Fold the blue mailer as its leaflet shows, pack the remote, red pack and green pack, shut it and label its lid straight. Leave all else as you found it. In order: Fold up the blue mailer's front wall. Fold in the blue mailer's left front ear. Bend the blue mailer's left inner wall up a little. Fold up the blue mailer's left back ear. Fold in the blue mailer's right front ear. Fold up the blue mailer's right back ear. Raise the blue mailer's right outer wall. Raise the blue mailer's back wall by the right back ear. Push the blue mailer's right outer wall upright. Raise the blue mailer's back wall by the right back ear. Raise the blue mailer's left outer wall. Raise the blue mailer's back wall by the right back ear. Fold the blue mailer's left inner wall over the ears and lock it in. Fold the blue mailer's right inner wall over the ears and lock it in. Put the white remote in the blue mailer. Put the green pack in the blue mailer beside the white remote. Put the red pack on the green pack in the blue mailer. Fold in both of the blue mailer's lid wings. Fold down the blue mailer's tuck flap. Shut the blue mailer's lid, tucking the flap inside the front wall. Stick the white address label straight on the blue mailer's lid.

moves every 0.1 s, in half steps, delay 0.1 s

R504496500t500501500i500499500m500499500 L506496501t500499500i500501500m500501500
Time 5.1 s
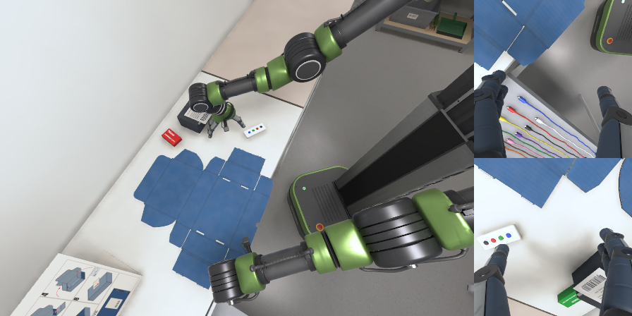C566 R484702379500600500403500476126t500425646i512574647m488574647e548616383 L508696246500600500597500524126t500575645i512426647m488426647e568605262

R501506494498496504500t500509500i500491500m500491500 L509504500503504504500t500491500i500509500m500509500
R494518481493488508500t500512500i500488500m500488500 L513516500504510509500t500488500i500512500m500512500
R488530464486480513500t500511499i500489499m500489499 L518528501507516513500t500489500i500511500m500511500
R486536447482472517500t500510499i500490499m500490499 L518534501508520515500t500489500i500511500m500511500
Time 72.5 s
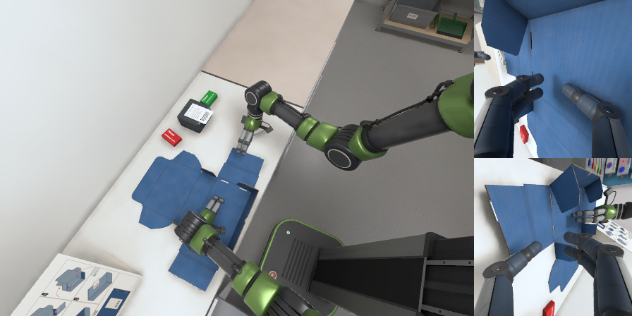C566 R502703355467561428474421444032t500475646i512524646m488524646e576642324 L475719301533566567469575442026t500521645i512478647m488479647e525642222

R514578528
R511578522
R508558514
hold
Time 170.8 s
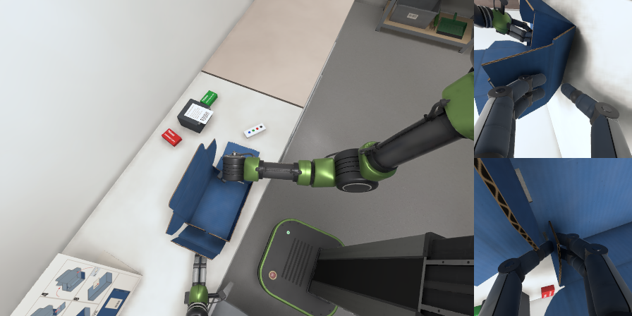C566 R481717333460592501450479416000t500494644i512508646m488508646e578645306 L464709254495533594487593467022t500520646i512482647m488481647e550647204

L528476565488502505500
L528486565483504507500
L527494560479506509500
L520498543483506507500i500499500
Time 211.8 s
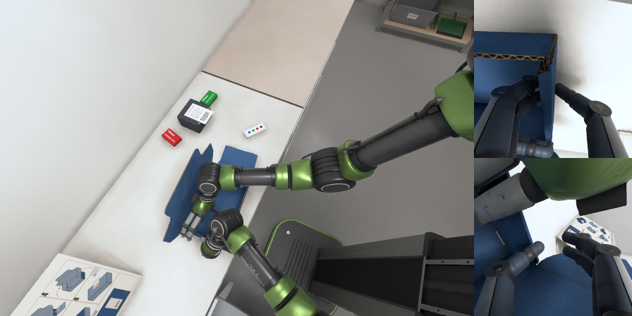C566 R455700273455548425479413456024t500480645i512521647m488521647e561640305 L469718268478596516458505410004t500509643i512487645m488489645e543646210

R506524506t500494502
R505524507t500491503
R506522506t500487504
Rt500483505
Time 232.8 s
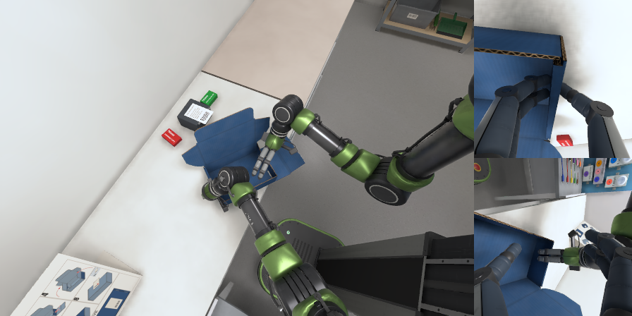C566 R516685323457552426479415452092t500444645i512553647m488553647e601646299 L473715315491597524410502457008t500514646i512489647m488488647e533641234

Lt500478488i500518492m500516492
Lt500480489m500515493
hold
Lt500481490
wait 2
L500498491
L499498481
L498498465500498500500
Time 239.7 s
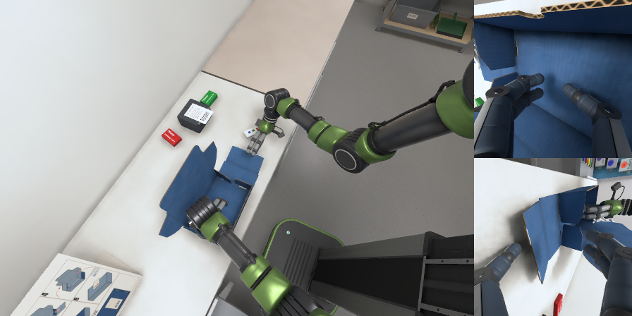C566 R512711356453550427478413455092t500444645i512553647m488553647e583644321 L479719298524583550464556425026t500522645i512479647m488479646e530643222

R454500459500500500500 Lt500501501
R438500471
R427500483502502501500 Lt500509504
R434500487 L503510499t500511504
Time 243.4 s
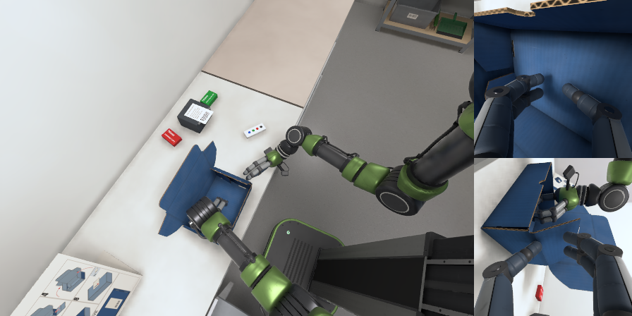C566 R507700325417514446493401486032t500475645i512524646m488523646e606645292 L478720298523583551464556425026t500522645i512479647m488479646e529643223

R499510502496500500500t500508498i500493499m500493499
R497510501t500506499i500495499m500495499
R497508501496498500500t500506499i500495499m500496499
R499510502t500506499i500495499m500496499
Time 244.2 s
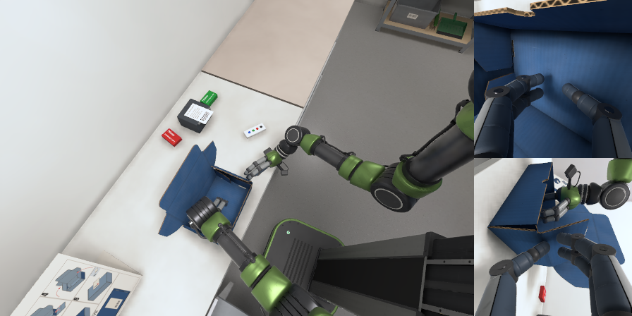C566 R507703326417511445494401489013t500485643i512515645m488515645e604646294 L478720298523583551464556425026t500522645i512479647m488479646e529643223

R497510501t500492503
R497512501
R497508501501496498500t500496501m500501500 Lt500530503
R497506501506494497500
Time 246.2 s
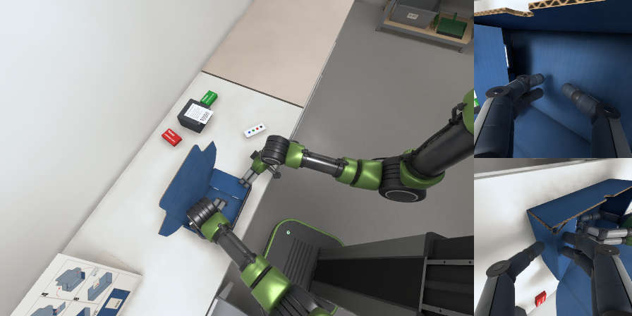C566 R503707323448580470463447423024t500479645i512521647m488519646e607646300 L478720298523583551464556425025t500521645i512479647m488479646e529643223

Ri500494499
Ri500495499 Lt500530503
hold
hold
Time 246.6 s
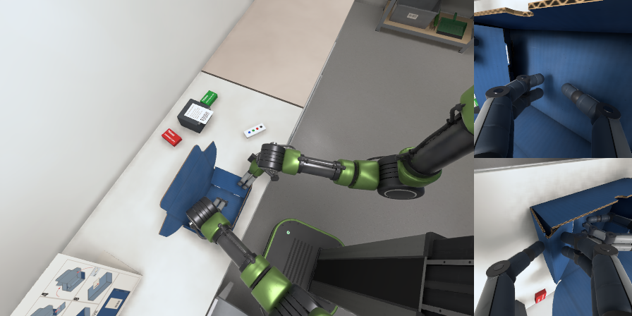C566 R502708323450584477462455419023t500479645i512519647m488519646e606646301 L478720298523583551464556425025t500521645i512479647m488479646e529643223

hold
R492510493511500492500 Lt500530503
R486516488519500485500
R483520486529498480500i500497499
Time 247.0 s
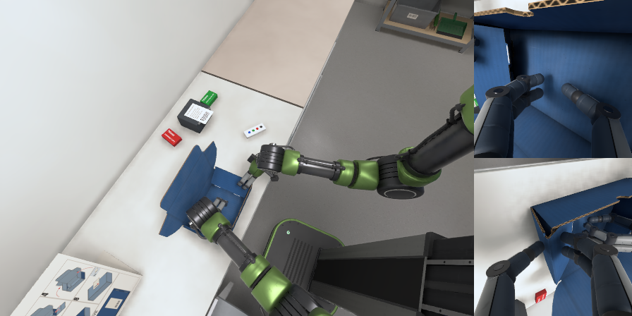C566 R502708322452585479461458418023t500479645i512518647m488519646e606646302 L478720298523583551464556425025t500521645i512479647m488479646e529643223

R483524489533498477500t500501500
R486526492533498477500 Lt500531503
R484528496531498476500t500502500
R484532500529500477500i500498500
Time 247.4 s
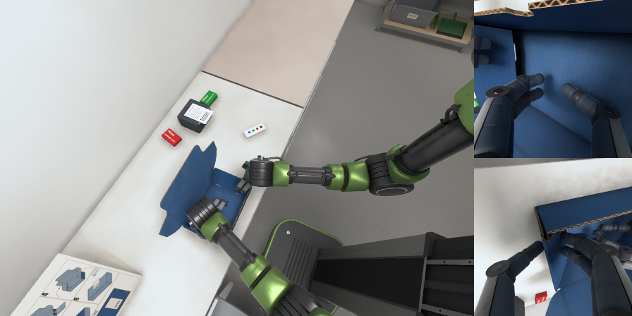C566 R500712321464593495458479412023t500479646i512518646m488519646e597647304 L478720298523583551464556425025t500521645i512479647m488479646e529643223

R483534502526500478500
R486526504518500483500
Ri500498499
hold
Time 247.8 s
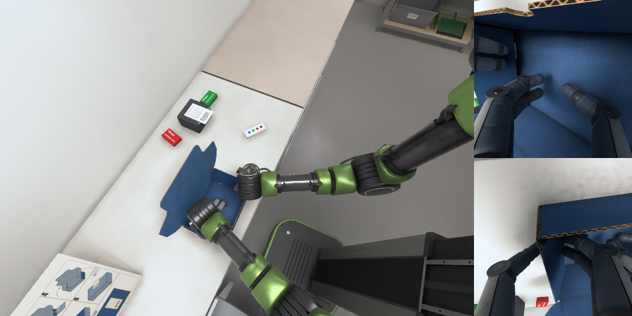C566 R498716322473596506457494410023t500479646i512520647m488519646e590647304 L478720298524583551464556425025t500521645i512479647m488479646e529643223

Rt500502499
Lt500532503
hold
Rt500504499m500497499 L506520494
R501504503t500512496i500491497m500491497 L506510494
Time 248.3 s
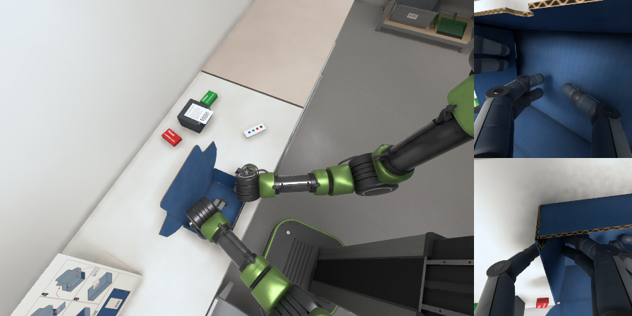C566 R498716322474596507457495410023t500480645i512520646m488520647e589647304 L478720298523583551464556425025t500521645i512479647m488479646e529643223

R502504505t500519492i500485495m500485495 L506496494
Rt500521490i500482494m500484494 L506472494501500498500
R503500506t500518492i500482494m500483494 L505448496504500497500
Rt500512495i500484494m500483494 L503428515511500497500t500522500
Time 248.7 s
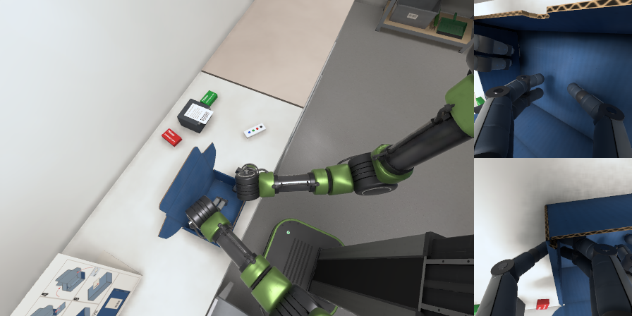C566 R498717323474596507457495410006t500491641i512514645m488515645e589647304 L478717298524583551464556425038t500534648i512479647m488479646e530643223

Rt500509497m500484494 L503414545521500495500t500510500
R504498500i500487495 L506416581532498492500t500483499
Rt500511496i500487495 L511428610537498490500t500474498
L515446628540498490500t500477497
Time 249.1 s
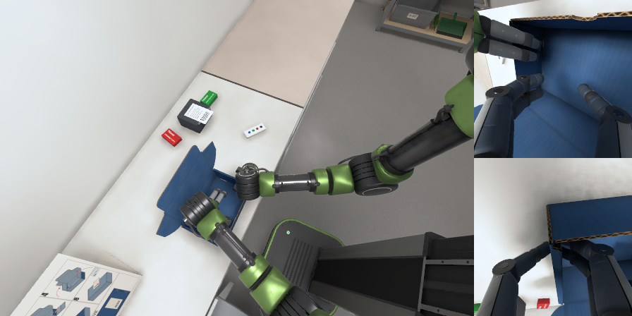C566 R498717323474596507457495410004t500491642i512512645m488512645e590647304 L479705306526576560466565432044t500541648i512479647m488479646e530644222

L517458637538500489500t500487498
Rt500512495i500486494m500484493 L517470628533500489500
L514476608527500492500
L511484572
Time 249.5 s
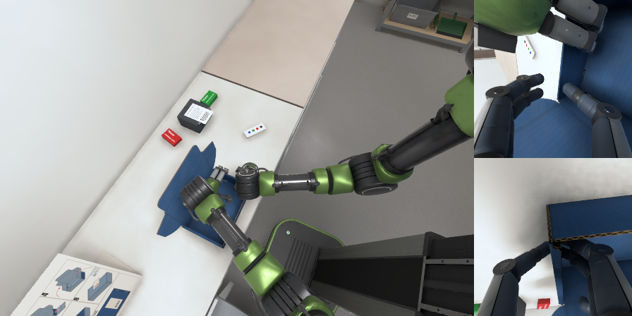C566 R498717323474596507457495410004t500491642i512512645m488512645e590647304 L481698327530561573471579446027t500523646i512479647m488479646e526641229

L507490538
hold
L503498504503500499500
hold
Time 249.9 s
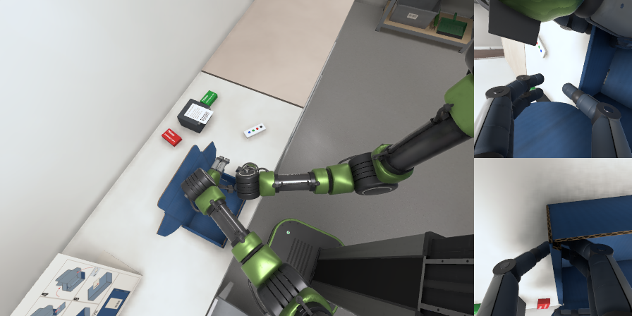C566 R498717323474596507457495410004t500491642i512512645m488512645e590647304 L482696334531557576472582450026t500522646i512479647m488479646e524639233

hold
hold
R502502501 L500510496501498498500
R503504499 L498522495
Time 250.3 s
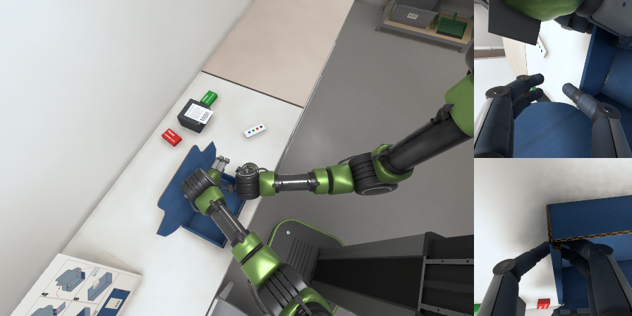C566 R498717323474596507457495410004t500491642i512512645m488512645e590647304 L482696334531556577472582451026t500522646i512479647m488479646e524639233

L497530489502498496500
R501502498 L496528486
L496526486
Rt500511496i500485493m500483492 L498524487
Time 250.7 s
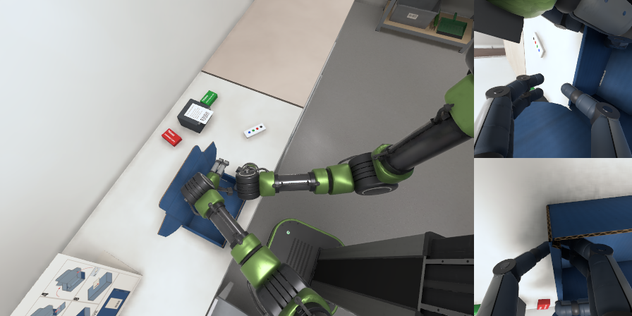C566 R498718323474596507457495410004t500491642i512512645m488512645e590647304 L481700333531555578474583451023t500519645i512479647m488479646e523639233

L499524490t500505501
L499524490t500509502
Lt500513503
L499518493t500517505
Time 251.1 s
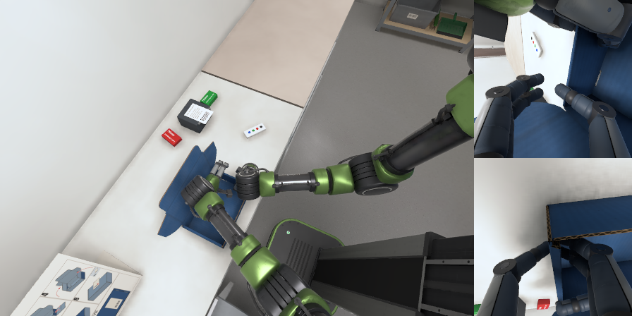C566 R498718323474596507457495410004t500491643i512511645m488512645e590646304 L481702332531555578474584452014t500511641i512479647m488479646e523639233

Lt500521506
Lt500524506
Lt500527507
Lt500529507
Rt500509497i500489495m500487494 Lt500532507
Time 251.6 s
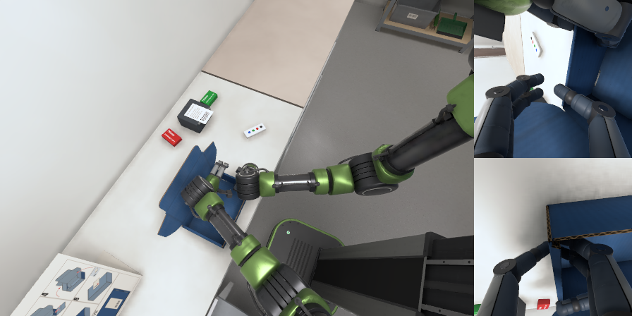C566 R498718323474596507457495410004t500491643i512511645m488512645e589646304 L481702332531555578474584452014t500510641i512479647m488479646e523639233

R502498501t500503499i500496498m500496498 Lt500534506
R502494501t500499500i500501500m500501500 Lt500536506
Rt500498500i500502500m500502500 L501518494498500499500t500538506
R500496500 Lt500538505
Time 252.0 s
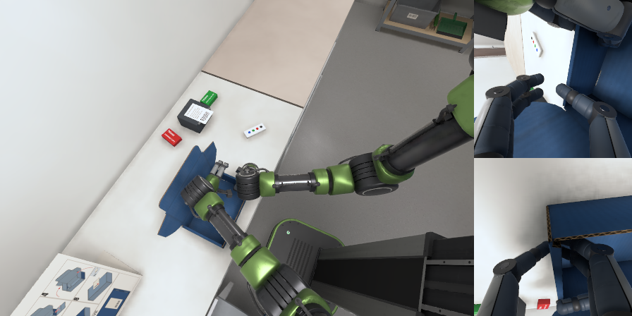C566 R498717323474596507457495410006t500490643i512513645m488513646e589647304 L480702332531554578474584452018t500514643i512479647m488479646e523639233

Lt500538504
Lt500539504
hold
Lt500538503
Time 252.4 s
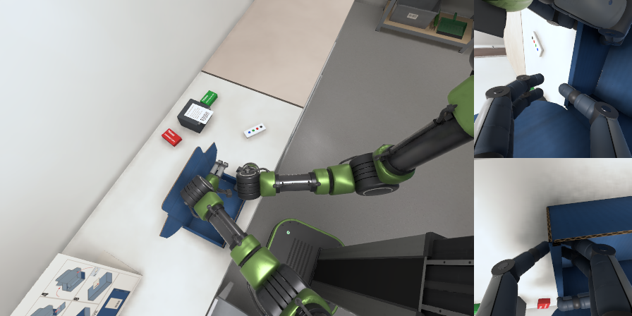C566 R498717323474596507457495410009t500488643i512514645m488515646e590647304 L480702332531554578474584452021t500517644i512479647m488479646e522639233

hold
L502524492
R497500501
R495500502
hold
R496502503
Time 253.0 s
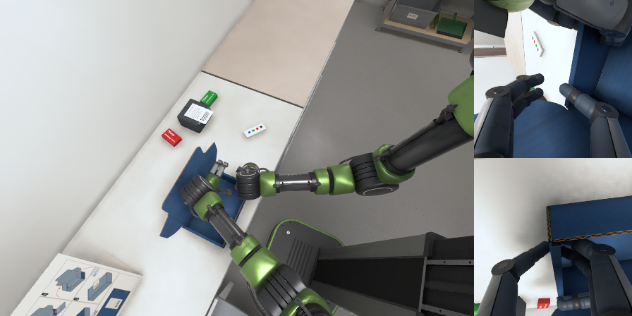C566 R498717323474596507457495410009t500488643i512514645m488515646e589647304 L480701332531554578474584452022t500518644i512479647m488479646e522639233

hold
hold
hold
Rt500492501i500507500m500507500 L503514495
Rt500490502i500510501m500509501 L505504496
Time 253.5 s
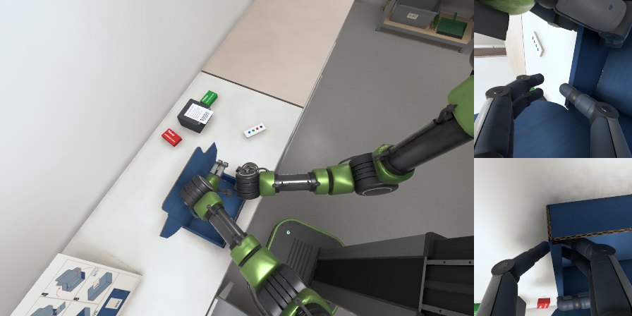C566 R498717323474596507457495410010t500488643i512514645m488515646e589647304 L480701332531554578474584452022t500518644i512479647m488479646e522639233

R500500500t500491502i500507501 L507494499
R501498498t500495501m500503500 L509486500
R504496497t500497500m500501500 L510478499
R505494496t500498500 L511468497t500525501
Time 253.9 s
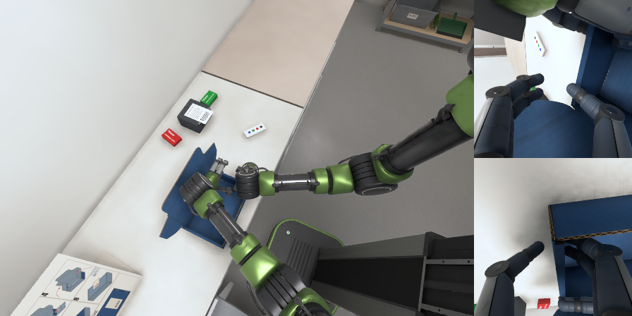C566 R498717324474596507457495410027t500478645i512522646m488523646e589647304 L481698333531555578474584452035t500531647i512479647m488479646e523639233

R507484495 L509454487t500519501
R507472495 L505440473t500510500
R509452496m500499500 L499436447t500499500
R510434494 L493442421t500479499
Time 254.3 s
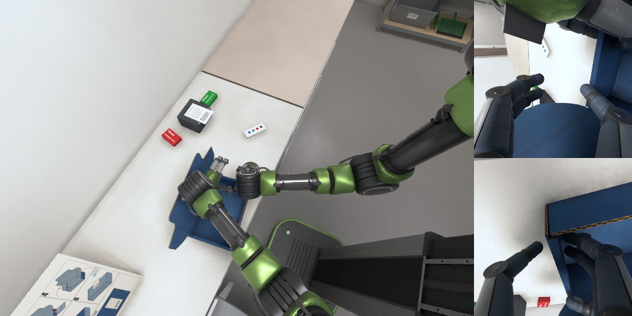C566 R498714323474596507457495410029t500477645i512523646m488523647e591647304 L481691331531555577474583451053t500550648i512479647m488479646e525640231

R511420492 L490460397t500476498
R510414494 L486476383t500480497
R508422498 L485488376
R506438501 L487494381
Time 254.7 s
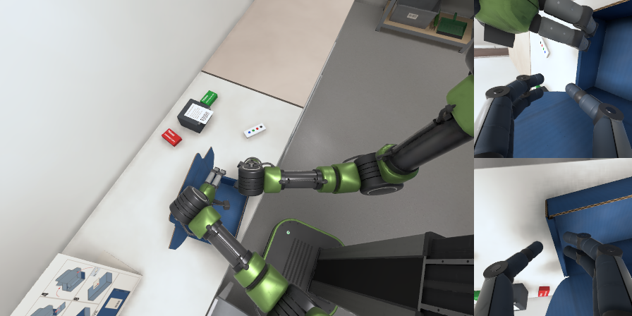C566 R500702322474596507457495410029t500477645i512523646m488522647e593647304 L479685315531555578474583451029t500525646i512479647m488479646e529643223

R504460502 L490498413t500498500
hold
hold
hold
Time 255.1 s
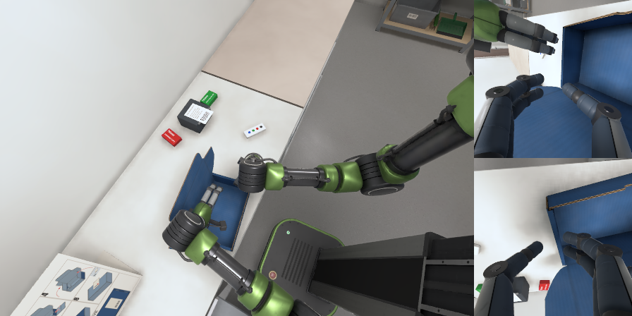C566 R500696323474596507457495410029t500477645i512523646m488522647e594647304 L478684302531555578474584451026t500522645i512479647m488479646e533645216

hold
hold
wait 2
R504498497
R506498497
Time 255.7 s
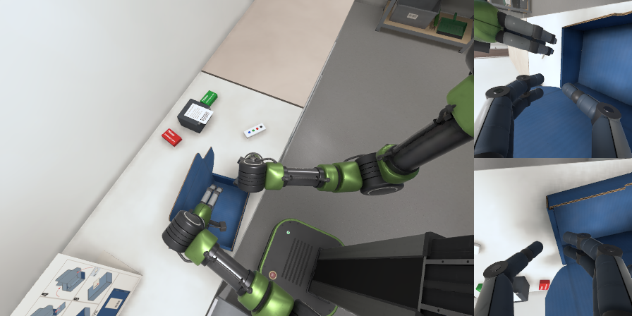C566 R500696323474596507457495410029t500477645i512523646m488522647e593647304 L478684302531555578474583451026t500522646i512479647m488479646e533645215

hold
hold
hold
hold
R505504523499490497500t500491500i500508500m500508500 L502482492
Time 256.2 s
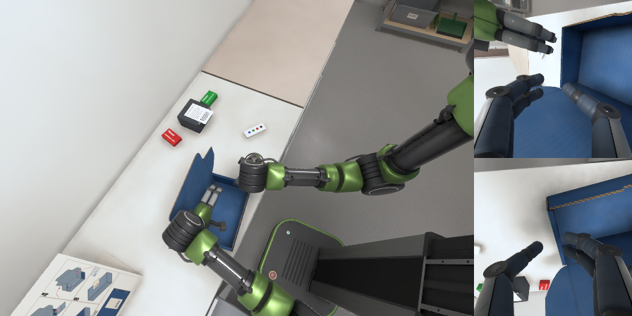C566 R501696322474596507457495410029t500477645i512523646m488522647e594647304 L478685302531555578474583451026t500522646i512479647m488479646e533645215

R509510550498480495500t500483500i500516500m500517500 L503466481503498499500
R515514581499470490500t500480500i500520500m500521500 L505458448501496498500
R519518599499462488500i500515500m500515500 L510464414500494496500
R522520610500458487500t500492500 L512476381500492496500
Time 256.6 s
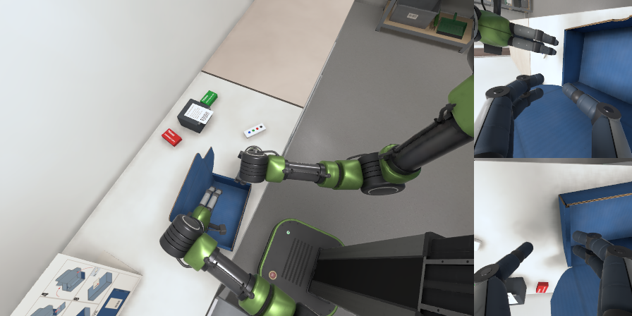C566 R502698332478597502469495405067t500457645i512541647m488542647e595647304 L478679296530554578476584451026t500522646i512479647m488479646e536646212

R524520615503456486500 L515490360500490496500
R525520618503454486500 L516500349499488497500
R525520621505454487500 L518508346497488496500
R525520621504454488500 L519514347497488496500
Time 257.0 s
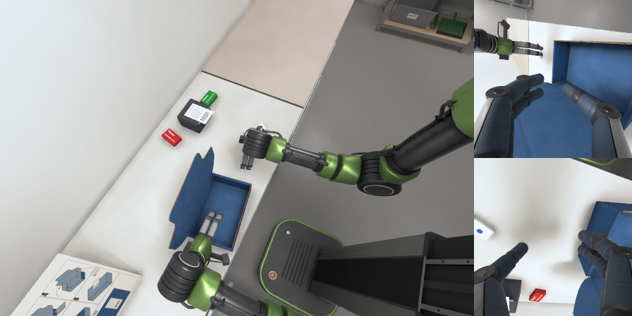C566 R505701348484599498490497401073t500454645i512544647m488544647e595647304 L479678277527554580480584450026t500522646i512479647m488479646e544647206

R527520622504454488500 L519518347497488496500
R528520620504454488500 L521520348497488496500
R529520618507454488500 L524522351496488498500
R530520616508454489500 L523520365496488498500
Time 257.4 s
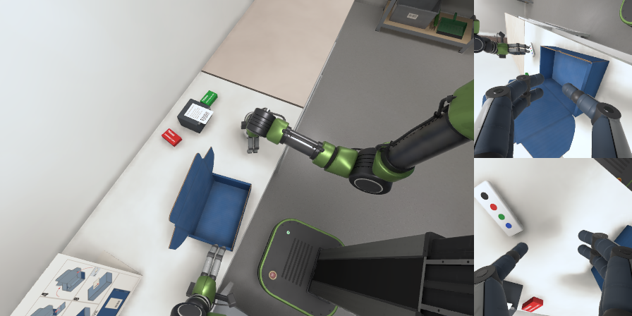C566 R509704367492600496515497401073t500454645i512544647m488544647e591647306 L482681253523554581485584448026t500522646i512479647m488479646e555646203

R531520615508456489500 L521518386496490498500
R530518605507460490500 L515512422
R527516589507466492500 L509506457497496501500
R517510561505476496500
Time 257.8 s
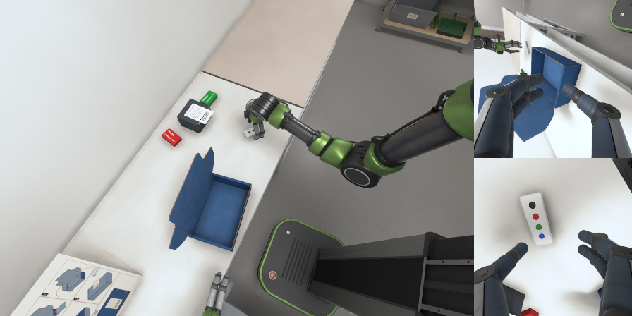C566 R514708385498600498537499407073t500454645i512544647m488544647e587646311 L485684236519555581489583446026t500522646i512479647m488479646e562646205

hold
R505500512
hold
hold
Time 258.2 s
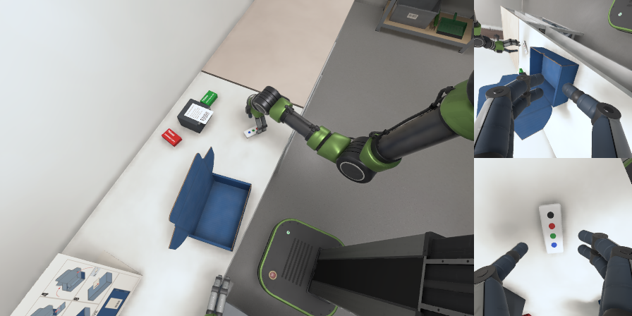C566 R515709391500600500545500411073t500454645i512544647m488544647e585646314 L485684235518556581489583445026t500522646i512479647m488479646e563646206

hold
R503514499t500505500i500496500m500496500
R503530499i500495500m500495500
R503542499500498500500t500505500i500495500m500495500
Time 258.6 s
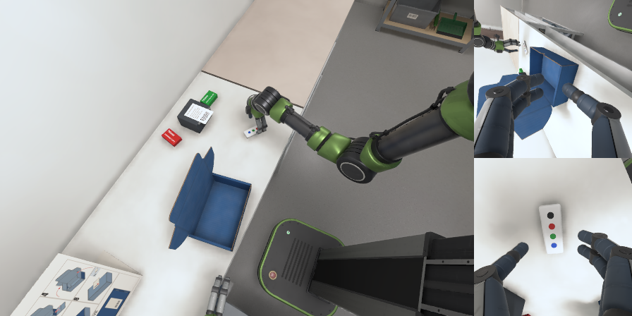C566 R516710390500600500545500411069t500457645i512542647m488542647e585646314 L485684235518556581489583445026t500522646i512479647m488479646e563646206

R504546500t500505500i500495500m500495500
R503548499t500505500i500495500m500495500
R503550499t500505500i500495500m500495500
R503542499t500505500i500495500m500495500
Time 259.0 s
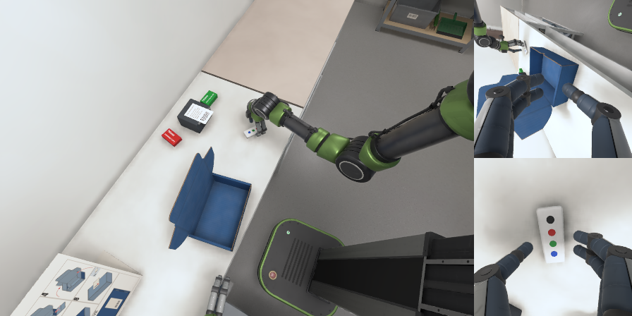C566 R516718391500600500546500411056t500463645i512536647m488536647e584645315 L485684235518556581489583445026t500522646i512479647m488479646e563646206

R503532499t500505500i500495500m500495500
R501518498t500505500i500495500m500495500
Rt500505500i500495500m500495500
R501502498t500505500i500495500m500495500
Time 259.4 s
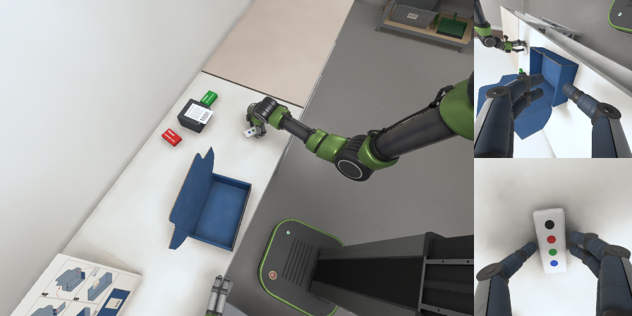C566 R516722391500600500546500411046t500468645i512531647m488531647e583645316 L485684235518556581489583445026t500522646i512479647m488479646e563646206

Rt500505500i500495500m500494500
Rt500505500i500495500m500495500
Rt500499500i500495500m500499500
Rt500503499i500498499m500497499
Rt500508498i500496498m500494498
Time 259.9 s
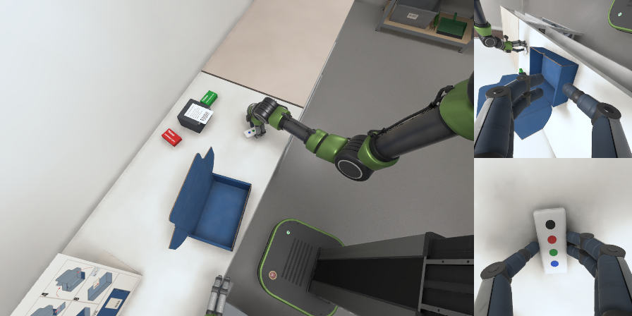C566 R516722390500600500546500411038t500471646i512526647m488527647e583645316 L485684235518556581489583445026t500522646i512479647m488479646e563646206

R500496500t500512497i500494498m500493498
R500474500
R500450496i500492498m500492498
R496432478498504499500
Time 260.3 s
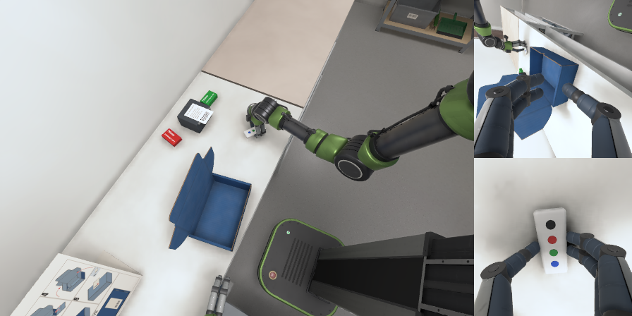C566 R516721391500600500545500411036t500474645i512526646m488526647e584645315 L485684235518556581489583445026t500522646i512479647m488479646e563646206

R491426454496508498500
R482428424494516499500
R473432399491520500500
R466440382491526500500
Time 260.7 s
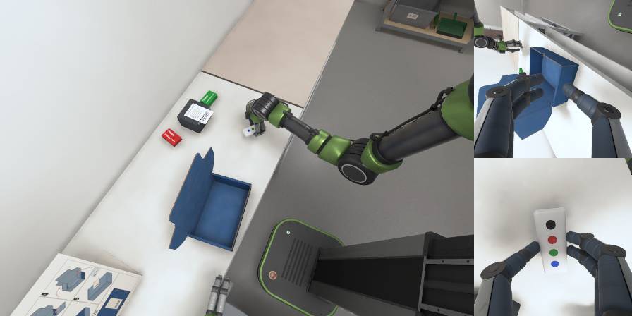C566 R514711385500600498542498409036t500474645i512526646m488526647e586646313 L485684235518556581489583445026t500522646i512479647m488479646e563646206

R463448371492528498500
R461456367494530499500
R460464364494530499500
R458470363494530499500
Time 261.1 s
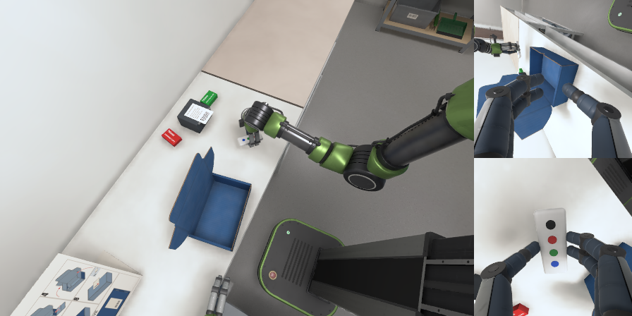C566 R508702363500600494527494404036t500474645i512526646m488526647e588646308 L485684235518556581489583445026t500522646i512479647m488479646e563646206

R455474364496530498500
R454478363496530498500
R451482364496530498500
R449488363496530498500
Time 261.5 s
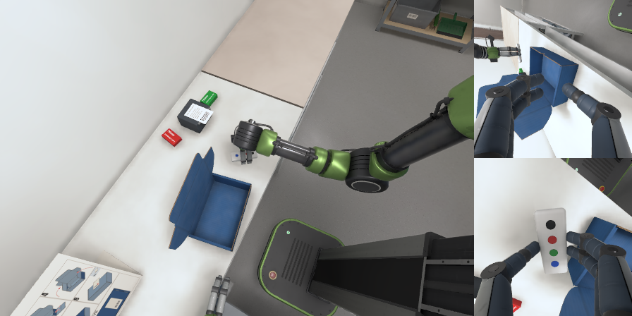C566 R502698345500600493513493401036t500474645i512526646m488526647e587646307 L485684235518556581489583445026t500522646i512479647m488479646e563646206

R449494363499530497500
R446500364501530498500
R446508364502530496500
R445518366504530497500
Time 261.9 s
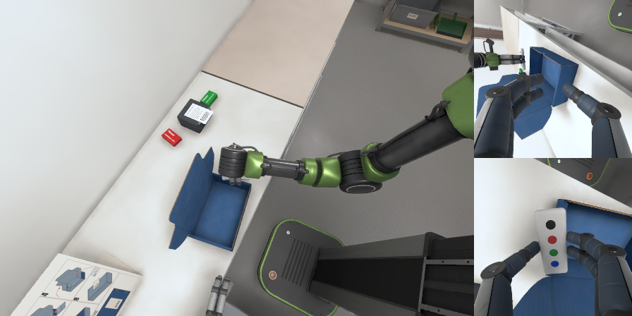C566 R493697323500600492496492400036t500474645i512526646m488526647e579645305 L485684235518556581489583445026t500522646i512479647m488479646e563646206

R444524367504528497500
R445530370505526498500
R445534375507524499500
R452532387507522499500
